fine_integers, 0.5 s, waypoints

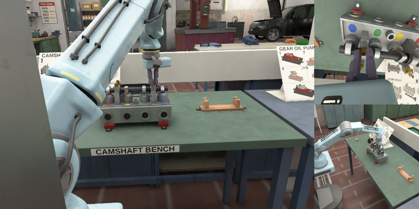R 660 -188 177, 0 0 -100, -39 92 0, 12. Base. Camera -208 -170 395, 94 -4 -34, -5 -100 -2
66044,-18790,17669,6246,-30780,9,1164,0,0,0

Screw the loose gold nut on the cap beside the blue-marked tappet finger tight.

66653,-18896,17658,-9956,-29804,-12,677,2,15,0
